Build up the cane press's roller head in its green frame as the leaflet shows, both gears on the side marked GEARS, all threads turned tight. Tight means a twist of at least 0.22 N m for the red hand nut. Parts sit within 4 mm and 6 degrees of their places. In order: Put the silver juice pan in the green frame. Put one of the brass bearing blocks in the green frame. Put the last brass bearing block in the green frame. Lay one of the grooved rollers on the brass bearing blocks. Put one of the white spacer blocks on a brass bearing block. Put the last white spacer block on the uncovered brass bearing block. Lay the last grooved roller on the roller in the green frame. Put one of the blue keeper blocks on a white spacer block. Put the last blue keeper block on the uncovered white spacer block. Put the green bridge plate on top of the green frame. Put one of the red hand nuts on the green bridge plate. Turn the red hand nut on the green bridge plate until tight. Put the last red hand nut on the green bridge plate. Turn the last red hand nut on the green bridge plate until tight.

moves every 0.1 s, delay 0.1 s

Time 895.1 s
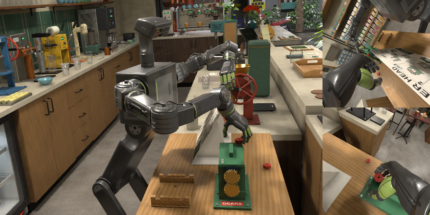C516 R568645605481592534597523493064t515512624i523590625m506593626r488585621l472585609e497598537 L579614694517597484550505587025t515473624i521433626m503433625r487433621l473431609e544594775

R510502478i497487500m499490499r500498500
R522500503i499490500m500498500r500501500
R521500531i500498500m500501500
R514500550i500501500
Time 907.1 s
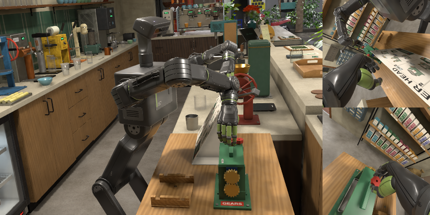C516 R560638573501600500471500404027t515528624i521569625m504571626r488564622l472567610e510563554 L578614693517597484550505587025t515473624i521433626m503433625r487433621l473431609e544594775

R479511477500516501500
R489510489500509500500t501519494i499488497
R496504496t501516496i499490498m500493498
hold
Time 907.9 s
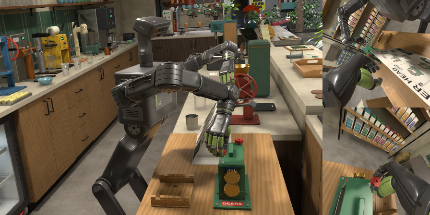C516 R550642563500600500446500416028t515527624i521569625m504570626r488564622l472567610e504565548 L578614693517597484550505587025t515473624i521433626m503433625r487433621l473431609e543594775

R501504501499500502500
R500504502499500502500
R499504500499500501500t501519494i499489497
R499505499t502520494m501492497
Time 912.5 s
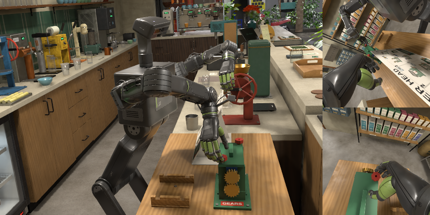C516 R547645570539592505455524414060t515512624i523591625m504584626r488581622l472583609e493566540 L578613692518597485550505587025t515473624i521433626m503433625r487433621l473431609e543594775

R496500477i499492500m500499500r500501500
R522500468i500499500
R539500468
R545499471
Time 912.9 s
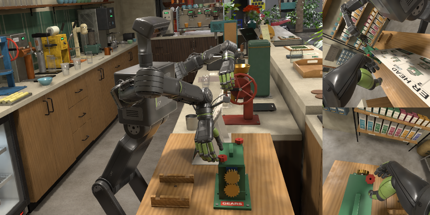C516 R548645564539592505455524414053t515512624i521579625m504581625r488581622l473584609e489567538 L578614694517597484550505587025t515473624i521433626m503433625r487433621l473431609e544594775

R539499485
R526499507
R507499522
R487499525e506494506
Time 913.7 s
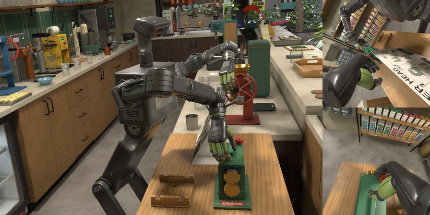C516 R555645566539592504455523414058t515512624i521581625m506590626r488591622l473585609e495566541 L578613692517597485550505587025t515473624i521433626m503433625r487433621l473431609e543594775

R468501516m498487499r499493500l500499500
R477500496i497488500m499493499r500499500l501501500
R496499477501501500500i499493500m500499500r500501500
R521500469i500499500r500502500
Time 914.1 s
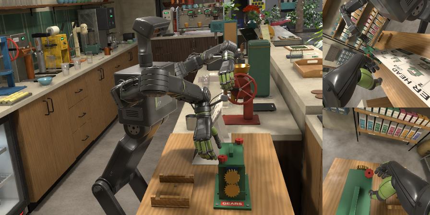C516 R544645570539592505455524414054t515512624i521582625m504580625r487580622l473583609e491566539 L578614694518597484550505587025t515473624i521433626m503433625r487433621l473431609e543594775

R539500468m500502500e507502503
R546500471
R540498485i500501500
R526498507
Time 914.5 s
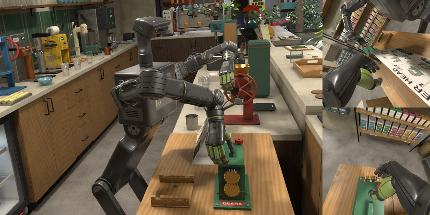C516 R558646557539592506454525415054t515512624i521580625m504581625r487582622l473584610e492568539 L578614693517597485550505587025t515473624i521433626m503433625r487433621l473431609e544594775

R506499522
R487499525
R474499523
R467499523l497495501
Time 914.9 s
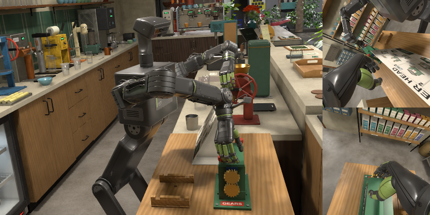C516 R563645562539592505454524414054t515512624i521581625m504582625r487582622l476588608e498568542 L578614693517597484550505587025t515473624i521433626m503433625r487433621l473431609e543594775

R465500525r498493500l497493501e495493499
R464501526r498487500
R468501516m498487500l499500500
R477500496i498487500r500499500l500501500
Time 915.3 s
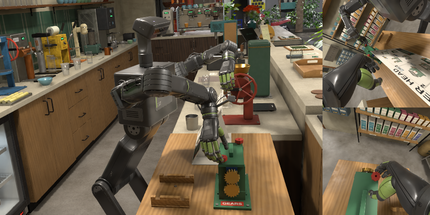C516 R549645569539592505455524414062t515512624i523592625m504586625r488582622l472583609e495566541 L578613692518597485550505587025t515473624i521433626m503433625r487433621l473431609e543594775

R496500477m500499500r500501500
R522500469i500499500
R539500468r500501500
R545499471
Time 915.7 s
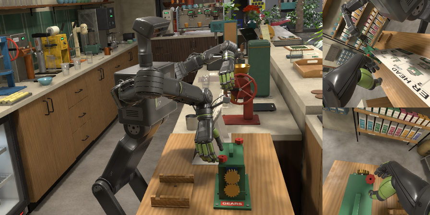C516 R548645564539592506455525414053t515512624i521580625m504581625r487581621l472584609e489567537 L578614694517597484550505587025t515473624i521433626m503433625r487433621l473431609e544594775

R539498485i500501500e519500510
R526499507
R507499522
R487499525
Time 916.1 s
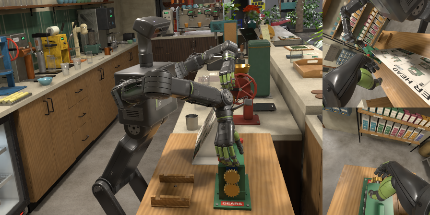C516 R564646557539592506454525415054t515512624i521581625m504581625r487582621l472584609e496568541 L578614693517597485550505587025t515473624i521433626m503433625r487433621l473431609e544594775

R474499523
R467499523
R464500525r498493500l497492502
R464500527r498487500
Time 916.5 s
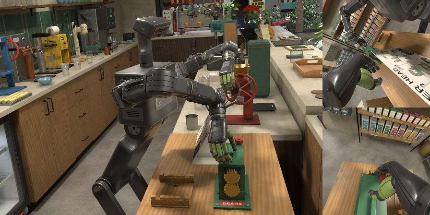C516 R557645565540592504455524414056t515512624i521581625m505586626r490593621l473586609e496567541 L578614692517597485550505587025t515473624i521433626m503433625r487433621l473431609e543594775

R468500517m498488499l500499500
R477500496i498487500m499493499r500499500l500501500
R496500476m500499500r500501500e480500490
R522500468i500499500r500502500
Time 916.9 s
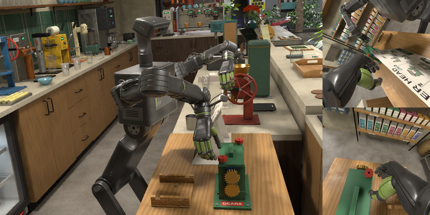C516 R544646569539592505455524414053t515512624i521580625m504580625r488580621l472584609e489567538 L578614694518597484550505587025t515473624i521433626m503433625r487433621l473431609e543594775

R540499468
R545499471m500501500
R535499479i500501500
R516499491
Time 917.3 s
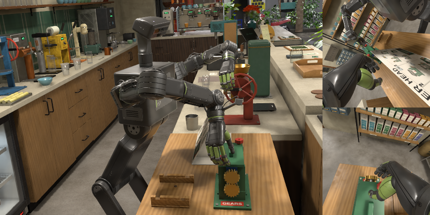C516 R560646555539592506454525415054t515512624i521581625m504581625r488582621l472584609e493569539 L578614693517597485550505587025t515473624i521433626m503433625r487433621l473431609e544594775

R502498499
hold
hold
hold
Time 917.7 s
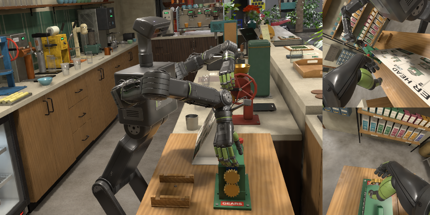C516 R562645554539592506455525414054t515512624i521581625m504581625r488582621l472584609e493569539 L578614693518597484550505587025t515473624i521433626m503433625r487433621l473431609e543594775

R506500510
R510501521
R498500525
R481499524500499500500e501494503
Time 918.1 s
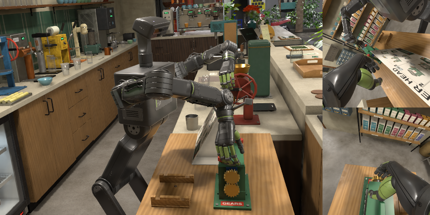C516 R565646558539592506454525414054t515512624i521581625m504581625r488582621l472584609e497569541 L578614693517597484550505587025t515473624i521433626m503433625r487433621l473431609e544594775

R469499522e495493500
R465499523l497493502
R462500525r498489500l498493501
R464500523m498491499r498487500l499498500
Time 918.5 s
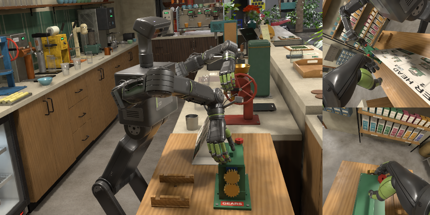C516 R553646567540592505456523413061t515512624i522585625m507592626r488587621l473584609e495566541 L578613692518597485550505587025t515473624i521433626m503433625r487433621l473431609e543594775

R472501507i497491500m498487499r499496500
R486500485i498488501m499497500r499500500l500501500
R510500471i500497500r500502500
R532500468m500502500e502502500
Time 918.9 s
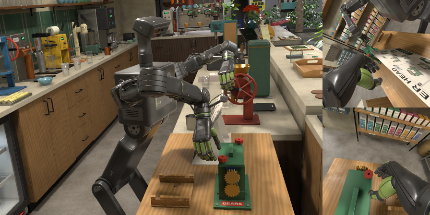C516 R545646567539592506455524414053t515512624i520580625m504580625r487580621l472583609e488568537 L578614694517597484550505587025t515473624i521433626m503433625r487433621l473431609e544594775

R543500469i500501500e513501506
R544499476i500501500
R532499496i500501500
R517499516
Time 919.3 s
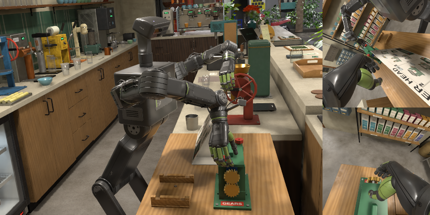C516 R560646555539592506455525414054t515512624i521581625m504581625r487582621l472584609e493568539 L578614693517597485550505587025t515473624i521433626m503433625r487433621l473431609e544594775

R496499525
R479498524
R470499522
R466499524l497493502
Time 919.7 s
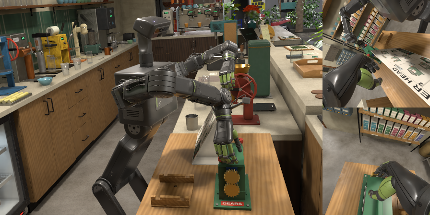C516 R562646563539592505455524414054t515512624i521581625m504581625r488583621l475590608e497568542 L578614693517597484550505587025t515473624i521433626m503433625r487433621l473431609e543594775

R464500525r498489500l498493502
R465501523m498491500r499488500l499498500e494496498
R472501507i498491500m499488499r500497500l500501500
R484499486i498488500m500496500r500501500
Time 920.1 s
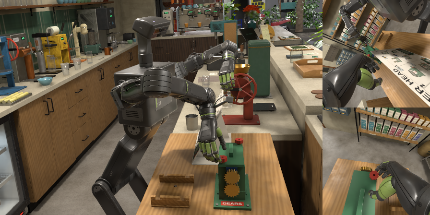C516 R547646570539592505456524414060t515512624i522591625m504584625r488581621l472582610e494566540 L578613692518597485550505587025t515473624i521433626m503433625r487433621l473431609e543594775

R508500472i500496500m500499500
R532500468i500500501m500501500
R544500469i500502500
R544499475i500501500m500501500e518502509
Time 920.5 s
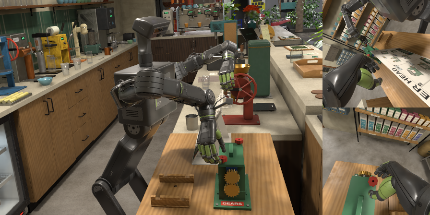C516 R550646562539592506455525414053t515512624i521580625m504580625r487582621l473584609e489568538 L578614693518597484550505587025t515473624i521433626m503433625r487433621l473431609e544594775

R532498495
R515498514
R495499523
R479499523
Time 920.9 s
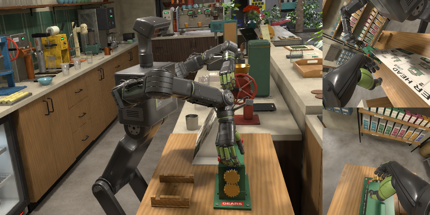C516 R565646558539592506455525414054t515512624i521581625m504581625r487582621l473584609e497568541 L578614693517597484550505587025t515473624i521433626m503433625r487433621l473431609e544594775

R470499521l499499500
R466499522
R464500523r498491500l498496500
R466500522r499491500l500499500
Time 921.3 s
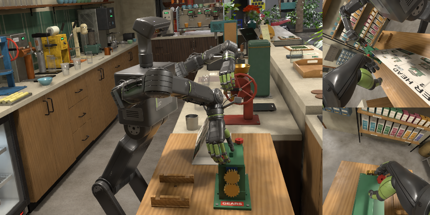C516 R554646565539592505456524414058t515512624i521581625m506589626r488588621l473585609e495567541 L578614692517597485550505587025t515473624i521433626m503433625r487433621l473431609e544594775

R476498508i498493500m499491499r500498500
R488497490500501502500i499491500m500498500e485497492
R499499484499498508500i500498500r500501500e497496500
R507500488497496514500r500501500
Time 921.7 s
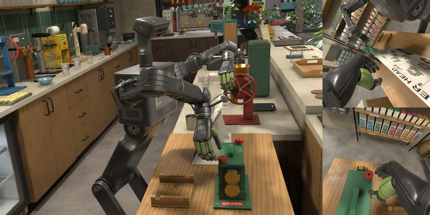C516 R544645568537593505455523414053t515512624i521580625m504580625r488581621l473584609e491566539 L578614694517597484550505587025t515473624i521433626m503433625r487433621l473431609e544594775

R511502492496495517500i500501500m500501500
R512503494496494518500
R511505494496494518500
R510505495496495516500
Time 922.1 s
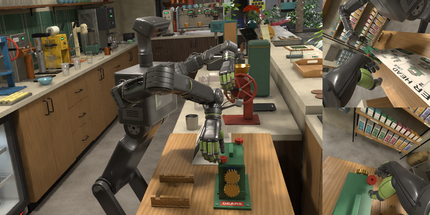C516 R548647564515599503458509410054t515512624i521581625m504581625r487581621l473584609e498565543 L578614693517597485550505587025t515473624i521433626m503433625r487433621l473431609e544594775

R506503496497497509500
R501501498
R498500499500500500500
hold
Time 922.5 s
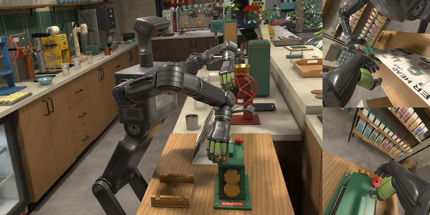C516 R551649563500600500462500408054t515512624i521581625m504582625r487581621l473584609e505567547 L578614693517597484550505587025t515473624i521433626m503433625r487433621l473431609e544594775

Rt500506500i500494500m500494500r500494500l500494500
Rt500512500i500488500m500488500r500488500l500488500
Rt500512500i500488500m500488500r500488500l500488500
Rt500510500i500488500m500488500r500488500l500488500
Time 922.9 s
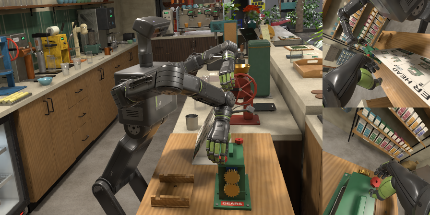C516 R550649563500600500462500408043t515517624i521575625m504576625r487576621l473577609e505567547 L578614693518597484550505587025t515473624i521433626m503433625r487433621l473431609e543594775

Rt500509500i500495500m500495500r500496500l500495500
Rt501503499i500497499m500499499r500496500l500496500
Rt502518495i499491497m500496498
Rt503530489i499484495m500492497
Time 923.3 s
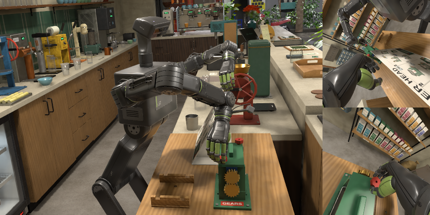C516 R550649563500600500462500408030t515524624i521568626m504569626r487565621l473567609e505567547 L578614693517597484550505587025t515473624i521433626m503433625r487433621l473431609e544594775

R498499499500501500500t502523492i499486496m500493497
R498498499500507500500t502524492i500484495m501490497r500497500l500497500
R498498499500513500500
R498499499500515500500t502527491i499482495m501489497
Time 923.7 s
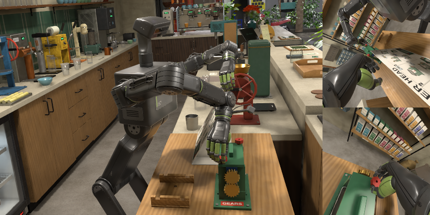C516 R551649563500600500458500409027t515526624i521568625m504569625r487564621l473565609e505567547 L578614693517597484550505587025t515473624i521433626m503433625r487433621l473431609e543594775

R498499499500516499500t503524492i499485496m500490497
R498498499500517499500
R498499500500517500500t504528490i499484495m500489496
R498499500500516500500t505531488i498482494m500488496
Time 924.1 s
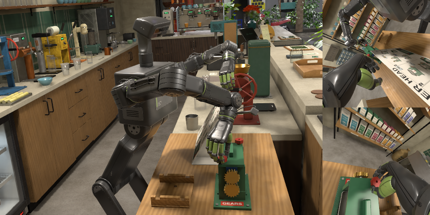C516 R551649562500600500438500422027t514526624i522567625m504569626r488561621l473563609e507569548 L578614693517597484550505587025t515473624i521433626m503433625r487433621l473431609e543594775

R498499500501516500500t506535486i498480493m500487495
R497499500501516500500
R497498500500516500500
R497499500500517500500t507534486e503500503
